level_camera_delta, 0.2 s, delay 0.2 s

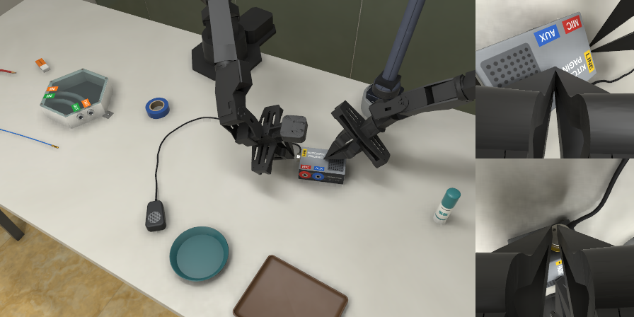R 55 752 607, 57 81 13, 23 -31 92, 4. L 136 736 589, -66 75 6, -60 -57 56, 0. Camera 786, -7 78 63, 100 9 0

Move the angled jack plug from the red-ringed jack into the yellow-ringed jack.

R469453493501500500537 L500498500499500500540
